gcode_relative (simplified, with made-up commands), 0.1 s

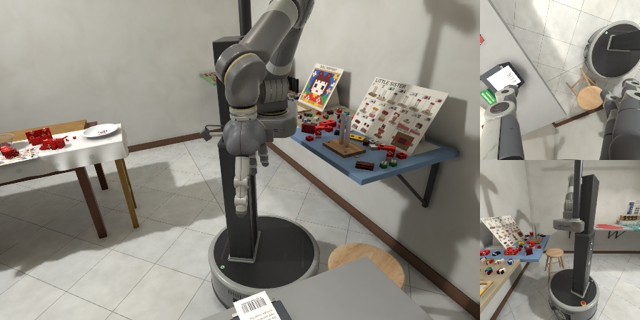R 58 -608 1034, 0 0 -100, 0 100 0, 152, tips 0 -93 176, 30 116 165, 0 90 178, -30 116 165. Base. Camera 182 -1232 1427, -19 87 -45, 98 18 -7

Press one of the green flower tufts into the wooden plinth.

M100 (index) 0.0 1.5 -1.1
M100 (ring) 0.0 1.5 -1.1
